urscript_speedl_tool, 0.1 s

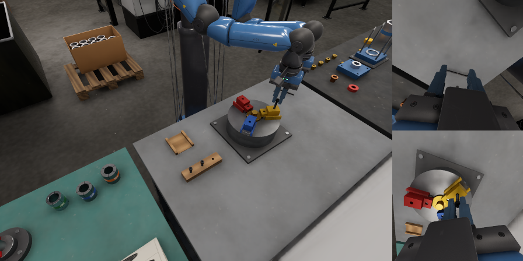R 302 539 609, 0 100 0, 89 0 -45, 12. L 426 597 793, 0 100 0, -89 0 45, 46. Base. Camera 715, -1 76 65, 100 1 0

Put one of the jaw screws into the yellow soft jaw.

speedl(in_tool([-0.003, -0.004, 0.025, 0.00, 0.00, 0.00]), a=5) # right
rq_move(255) # right
speedl(in_tool([0.000, 0.000, 0.000, 0.00, 0.00, 0.00]), a=5) # left
rq_move(131) # left
set_base([0.000, 0.000, 0.00])
